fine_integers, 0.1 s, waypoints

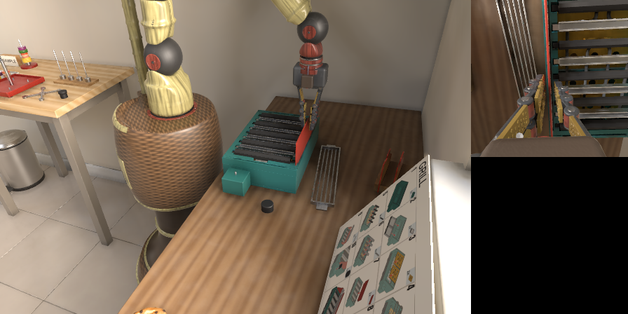R 389 -346 942, 1 0 -100, -73 69 -1, 15. Base. Camera -136 -1169 1458, 27 79 -55, 93 -36 -6
38941,-34610,94193,-12395,28768,-128,1498,0,0,0

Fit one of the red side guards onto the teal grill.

39817,-35704,100070,-12421,28833,-152,1898,27,9,1
